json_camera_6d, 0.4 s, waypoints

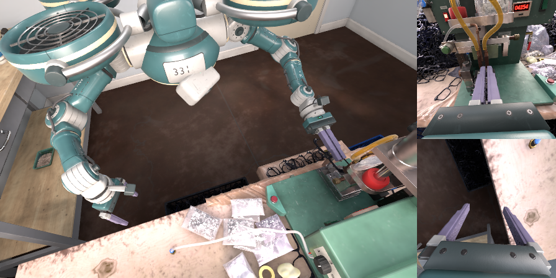R -255 220 621, 15 58 80, -13 81 -57, 80. L 388 51 574, 29 87 -40, -96 28 -7, 3. Camera 657, -11 -57 -81
{"right": {"position": [-0.255, 0.220, 0.621], "rotation": [0.981, 0.019, -0.195, -0.128, 0.813, -0.567], "gripper": 0.080}, "left": {"position": [0.388, 0.051, 0.574], "rotation": [-0.049, -0.403, -0.914, -0.956, 0.284, -0.073], "gripper": 0.003}}

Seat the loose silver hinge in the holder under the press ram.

{"right": {"position": [-0.255, 0.221, 0.621], "rotation": [0.981, 0.019, -0.194, -0.128, 0.813, -0.568], "gripper": 0.080}, "left": {"position": [0.395, 0.057, 0.569], "rotation": [-0.054, -0.426, -0.903, -0.954, 0.290, -0.080], "gripper": 0.004}}
